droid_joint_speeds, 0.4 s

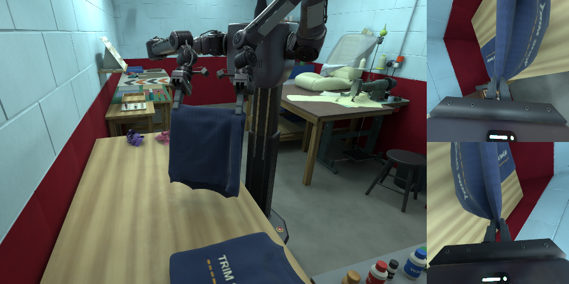R joints 82 50 -75 122 -71 -31 44, 531 -99 1210, 61 23 -75, 71 24 66, 8. L joints 136 10 -125 131 -72 -10 131, 455 119 1210, 62 24 -75, -71 -24 -66, 6. Torso joints 910. Base. Camera 1155 490 1463, -75 -51 -42, -56 83 0

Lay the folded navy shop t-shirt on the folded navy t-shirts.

[0.02, -0.02, 0.01, 0.02, -0.05, -0.03, 0.07, 0.93, 0.03, 0.02, -0.01, 0.02, 0.00, -0.01, -0.04, 0.98, 0.001, 0.000, 0.000, 0.000]
